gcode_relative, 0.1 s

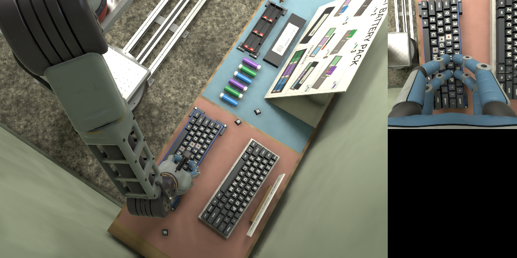R 700 -213 66, 3 47 -88, 100 -3 1, 3, tips 18 -11 147, 18 9 146, -18 10 146, -18 -8 146. Camera 771 -304 926, -13 23 -97, 84 54 2

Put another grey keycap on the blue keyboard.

G91 G1 X4.8 Y17.6 Z0.3 A2.0 B-0.3 C-1.4 S22.4
